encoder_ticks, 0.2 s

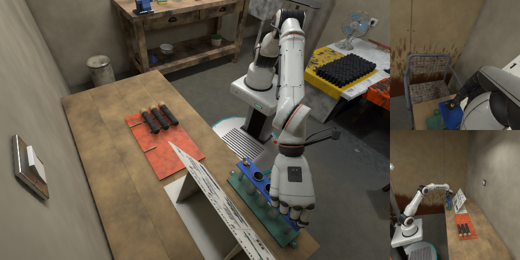R joints -36 39 69 10 41 -19, 646 544 149, -15 21 -97, 80 59 0, 34, tips 21 30 177, 21 109 179, 9 61 105, -14 57 93, -31 55 85. Torso joints 466. Base. Camera 1067 513 782, -47 -48 -74, -74 68 3
1633,2493,2830,2166,2519,1833,34,21,30,177,21,109,179,9,61,105,-14,57,93,-31,55,85,466,0,0,2048

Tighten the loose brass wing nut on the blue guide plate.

1634,2497,2814,2137,2530,1862,26,22,35,176,21,102,178,9,62,105,-14,57,93,-30,55,85,466,0,0,2048
